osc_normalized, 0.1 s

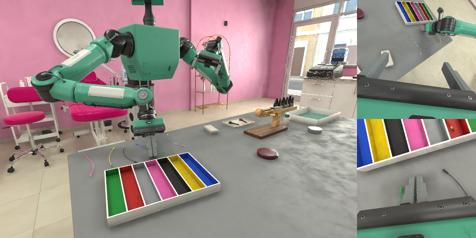R 582 -371 16, 51 -23 -83, -42 -91 -1, 3. L 462 36 283, 31 -76 -58, -79 -54 29, 110. Camera 1074 -680 313, -72 63 -29, 66 75 -2

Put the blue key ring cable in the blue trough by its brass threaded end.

[0.000, 0.000, 0.019, 0.000, 0.000, 0.000, 1.00, 0.000, 0.000, 0.000, 0.000, 0.000, 0.000, -1.00]
